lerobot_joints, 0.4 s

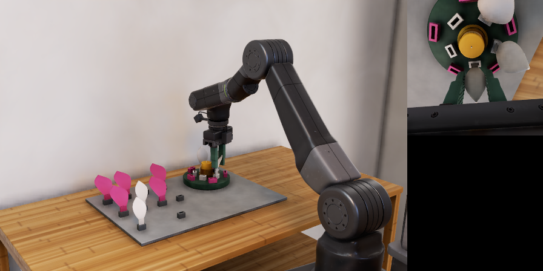R joints -4 55 55 -1 72 158, 703 -23 891, -2 -1 -100, 44 -90 0, 31. Torso joints 410. Base. Camera -652 755 1430, 85 -45 -27, -47 -88 1
{"j1.pos": -3.9, "j2.pos": 54.5, "j3.pos": 54.7, "j4.pos": -0.7, "j5.pos": 72.1, "j6.pos": 157.8, "grip.pos": 28, "t1.pos": 409.8, "forward.pos": 0.0, "left.pos": 0.0, "turn_left.pos": 0.0}

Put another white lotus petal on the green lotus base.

{"j1.pos": -3.9, "j2.pos": 54.9, "j3.pos": 54.5, "j4.pos": -0.4, "j5.pos": 72.4, "j6.pos": 157.7, "grip.pos": 42, "t1.pos": 409.4, "forward.pos": -0.1, "left.pos": 0.1, "turn_left.pos": 0.0}
